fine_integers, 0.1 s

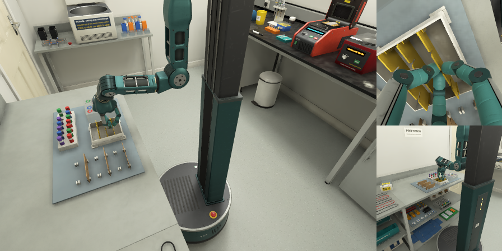R 390 -30 56, 0 -4 -100, -67 75 -3, 4, tips 0 -8 154, 11 6 153, -8 5 152. Base. Camera 238 793 705, -19 -73 -65, -97 25 0
38958,-2990,5619,11124,-29179,590,378,0,-797,15351,1119,646,15302,-839,484,15250,0,0,0

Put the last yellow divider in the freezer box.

38959,-2992,6013,11123,-29178,590,1074,0,-1451,15246,1516,844,15196,-1240,685,15193,0,0,-2
